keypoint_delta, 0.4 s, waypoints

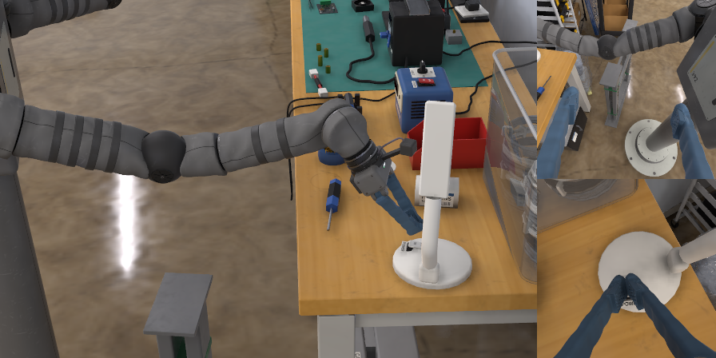R 234 950 1361, 56 82 -14, -24 0 -97, 0. L -329 590 1760, 4 60 -80, -100 6 0, 124. Camera 1023, -2 52 85, 100 5 0

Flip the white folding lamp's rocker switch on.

R504530498500499505498499496 L500500500
